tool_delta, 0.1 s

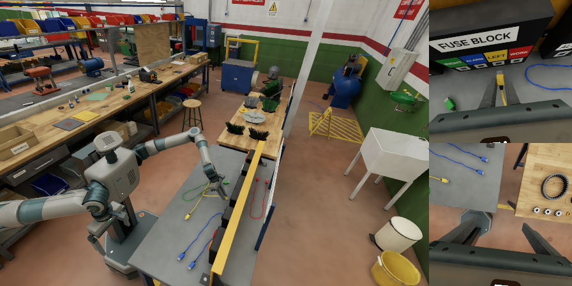R -390 846 431, 0 100 0, -37 0 -93, 128. L 129 1138 892, 46 87 -18, -37 0 -93, 21. Base. Camera 1210, 3 59 81, 100 -5 0

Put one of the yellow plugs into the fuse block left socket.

R500500500 L506501504500500500479 B500500500
